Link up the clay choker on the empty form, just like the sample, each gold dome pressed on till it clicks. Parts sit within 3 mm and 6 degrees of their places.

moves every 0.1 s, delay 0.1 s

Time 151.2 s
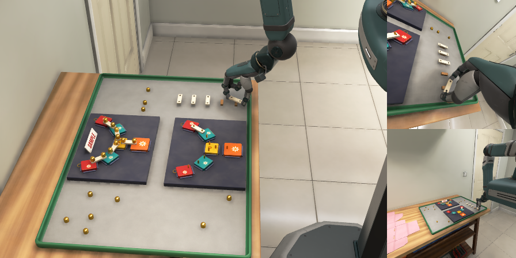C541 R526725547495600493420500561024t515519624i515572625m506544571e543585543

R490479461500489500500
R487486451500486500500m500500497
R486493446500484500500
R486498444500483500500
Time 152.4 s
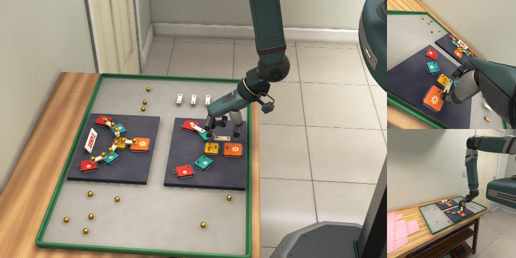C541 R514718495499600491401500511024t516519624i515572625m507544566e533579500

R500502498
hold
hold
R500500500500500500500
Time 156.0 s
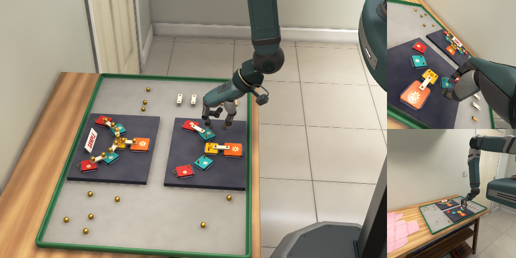C541 R510716509498600500401498511006t516531623i516561624m507543573e534576510

R483500556509501499500t499492503i498510504m500500502
R483500556509500499500t500508498i500493498m500500499
R483501556509500499500t499490503i497511503m500500502
R484504554509500498500i498508502
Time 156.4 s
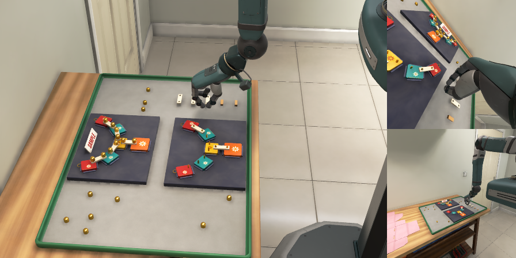C541 R503716532500599513401499513000t516538622i517555624m506543573e537576524

R487510544507499498500
R491515531506498499500
R496511517
hold
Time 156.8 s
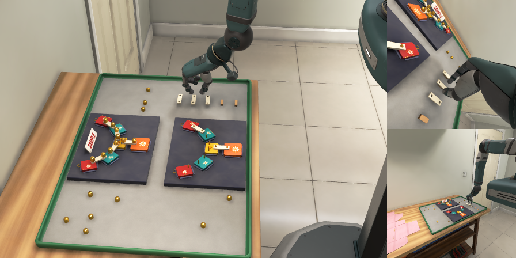C541 R497720550502597522401500511007t515531624i516562625m506543575e539581533

R501500501500500500500
hold
R500500500
hold
hold
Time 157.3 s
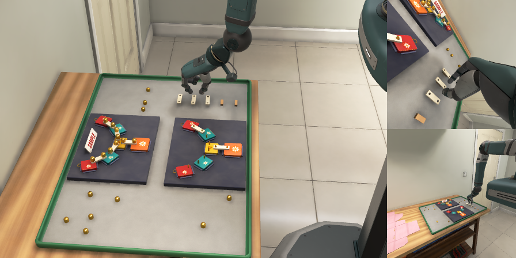C541 R497721551502597524401500511008t515530624i516563625m506543575e539582534

R497506497500499500500
R493512494500498500500
R494515495
R497513498
R500508499
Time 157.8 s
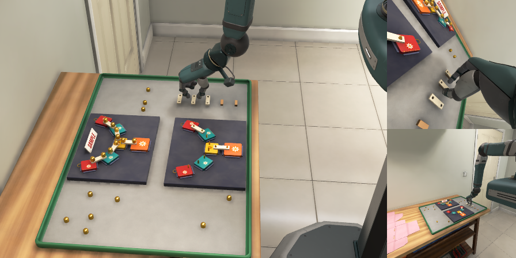C541 R495725550502597524400500509008t515530624i515563625m506543575e537586533

hold
hold
hold
hold
Rt500504500i501495500
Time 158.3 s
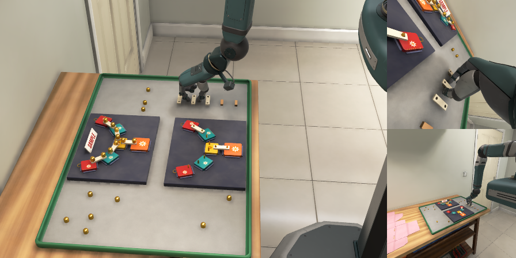C541 R495727550502597524400500509008t515530624i515563625m506543575e537588533

hold
Rt499504500i500495500
Rt500504500i500495500
Rt500501500i500498499
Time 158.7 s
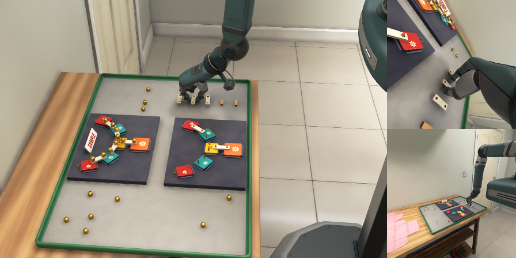C541 R495727550502597524400500509003t515533624i516559626m506543575e537588533

Rt501504499i501495498m500500498
R500499500m500500497
R501490499t501506498i501494498m500500497
R501480495m500500497
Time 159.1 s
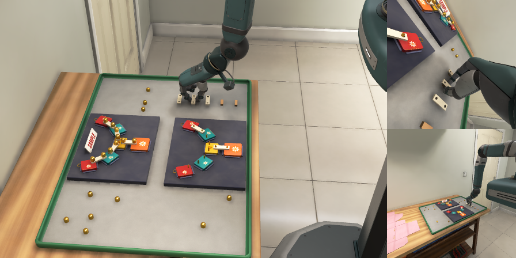C541 R495726550502597524400500509002t515534624i516557625m506544572e537587533

R504475479499497500500m500500497
R508476462499494500500t500505499m500500497
R510483449498491500500
R511492443498490499500m500500497
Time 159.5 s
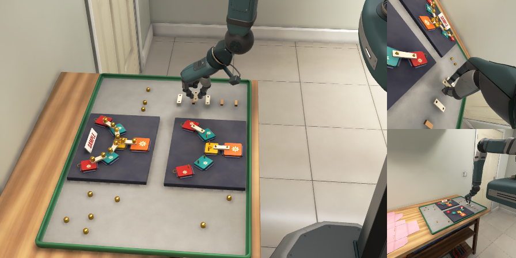C541 R497717539500597523400500503002t515534624i516557625m506544569e537579528

R512498440498489499500
R511499440498489500500
R511500442498489500500
R510503446498489500500
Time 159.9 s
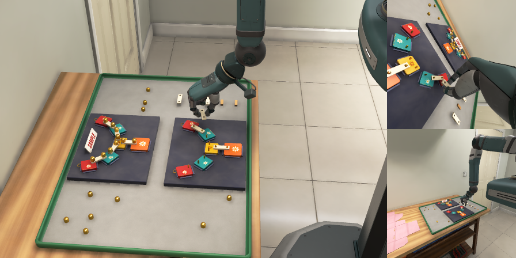C541 R502716516497598520401500488002t515534624i516557625m506544567e535575514

R508509460498492499500
R505514476499495499500
R502511489499498500500
hold
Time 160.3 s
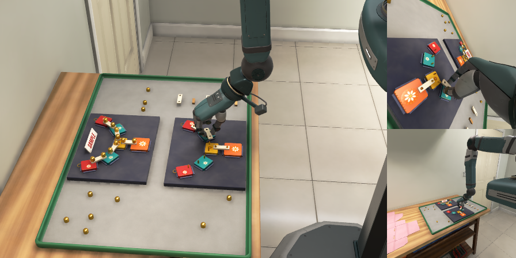C541 R505720502497598518403501478002t515534624i516557625m506544567e533578503

hold
R500500499
hold
hold
hold
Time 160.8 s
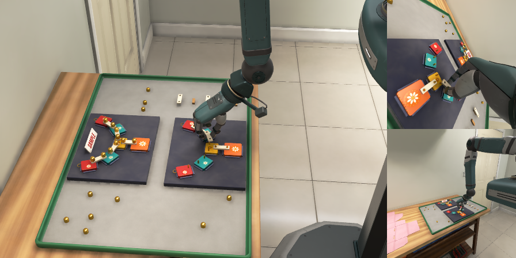C541 R505720501496598518402500478002t515534624i516557625m506544567e533579502

R500500499499501500500
R499501499498502499500
R499502499
R499504500
R500505500
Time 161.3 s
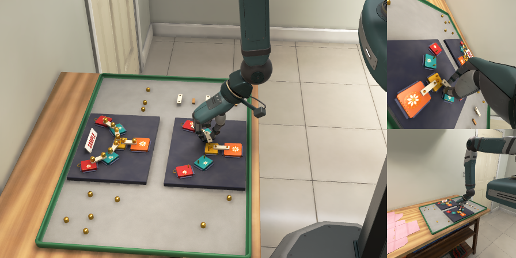C541 R504721501497599516402501480002t515534624i516557625m506544567e533580502

R500504500
R500502500
Rt501506498i500495499
hold
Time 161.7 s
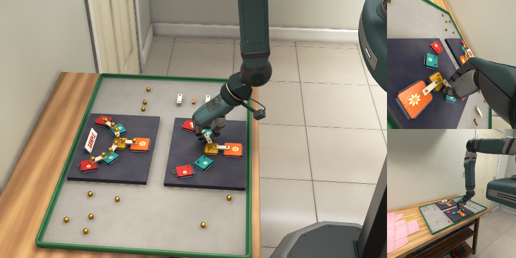C541 R504722501497599516402501480002t515534624i516557625m506544567e532581502

hold
hold
Rt501504499i501496499
Rt500501500i500499500
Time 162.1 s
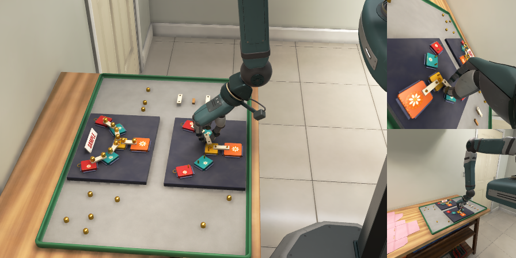C541 R504722501497599516402501480001t515535624i516558626m506544567e532581502

Rt500499500i500501500
Rt500497500i500503500
Rt500497500
hold
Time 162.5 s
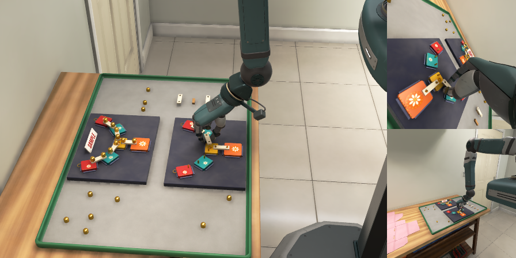C541 R504722501497599516402501480003t515533624i516559626m506544567e532581502

Rt500501500i499503500m500500502
Rt500501500m500499504
Ri499501499m500498504
R500496500t500499500m500499504
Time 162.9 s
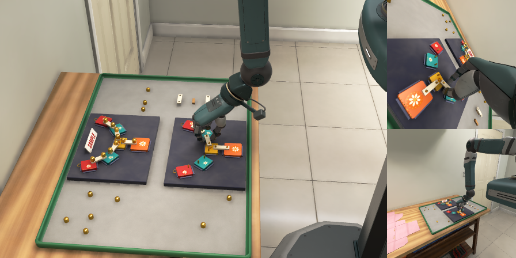C541 R504722501497599516402501480006t515532624i515562626m507543568e532581502

R500491500
R503488501
R507488502m500501502
R505492501
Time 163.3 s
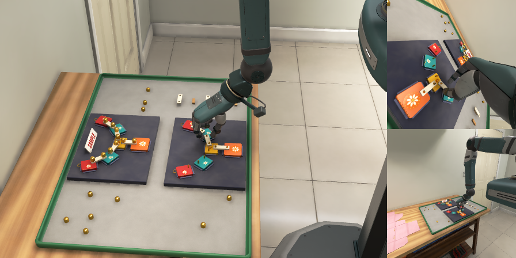C541 R505719501497599516402501480006t515531624i515562625m507542572e533578502

hold
R500500500
hold
R500499503500501500500t500499500i500501500
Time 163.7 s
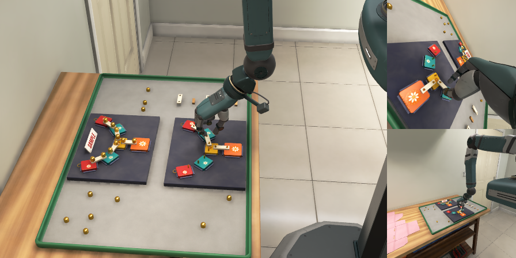C541 R506717501497599516402501480007t515531624i515562625m507543574e534576502

R501498516501503501500
R501497531501506501500
R501497546502509500500
R501499555503511500500
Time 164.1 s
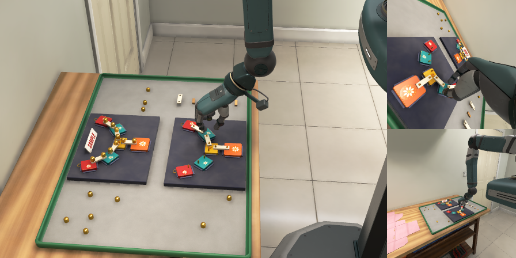C541 R506717507497598517401500484008t515530624i515563625m507543574e534576506

R501500559503511500500
R502500560503511500500
R502501559503511500500
R502504558503510500500
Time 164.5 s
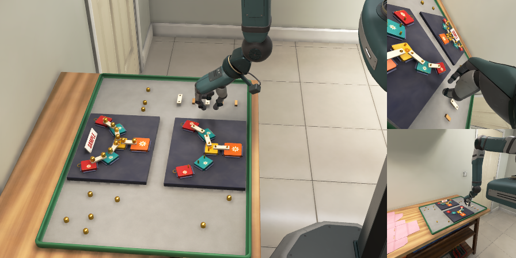C541 R507716529500598521400500499008t515530624i515563625m507543574e537576522

R502510547503507500500
R502515534503504500500
R502512518502502500500
R501504508
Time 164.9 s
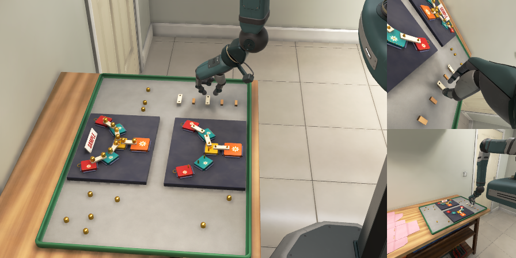C541 R507721549503597525401500510008t515530624i515563625m507543574e540581535

hold
hold
hold
hold
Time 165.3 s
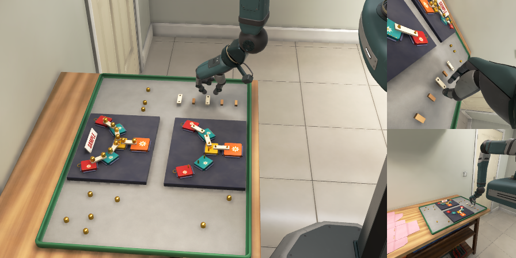C541 R507721550503597525401500511008t515530624i515563625m507543574e540581535

hold
R496507497500499500500
R493513494
R495516495500499500500
R498513498
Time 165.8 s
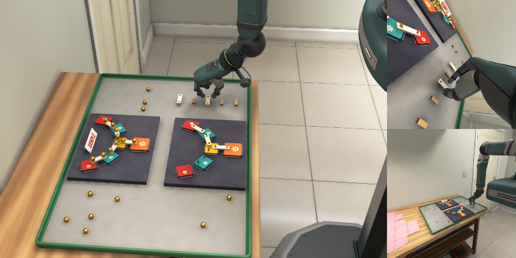C541 R506724549503597525400500510008t515530624i515563625m507543574e539584535

R500508499
R500503500500500500500
hold
hold
Rt500505500i500496500
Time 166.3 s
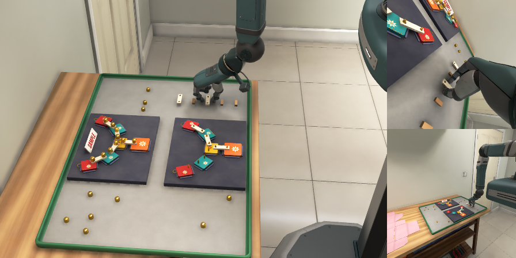C541 R506727549503597525400500509008t515530624i515563625m507543574e538587535

hold
hold
Rt500504500i500496500
Rt500504500i500495500
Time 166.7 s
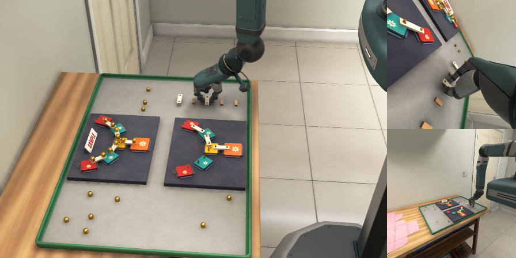C541 R506727549502597525400500509002t515534624i516560625m507543574e538587535

Rt501500500i500499500
R500501500501498500500t500501499i500498499m500500499
R500501498508490500500
R501502497515482500500t500504499i501496499m500500498
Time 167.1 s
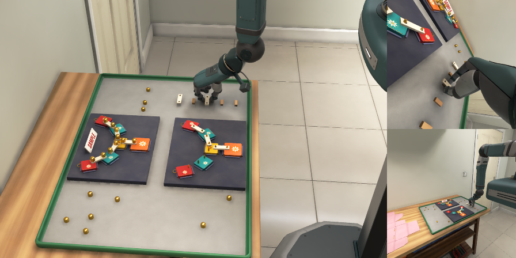C541 R505727549502596527400500507002t515535624i516560626m507543573e538587535

R502502496520479501500
R503502497521479502500
R502502497521481504500
R502502497519485505500
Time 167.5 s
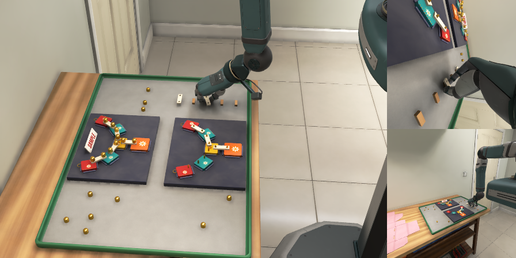C541 R506727548489585551402500478001t515536624i516559626m507543572e536591533

R502502498512491503500
hold
hold
R500500501500500500500
